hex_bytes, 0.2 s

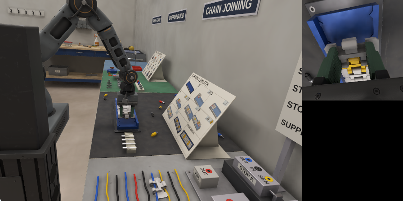R -89 386 884, 1 100 -1, -98 0 -20, 42. Base. Camera 456, 3 33 94, 100 -8 0

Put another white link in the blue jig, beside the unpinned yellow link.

7F0801816800800800A9E800800800
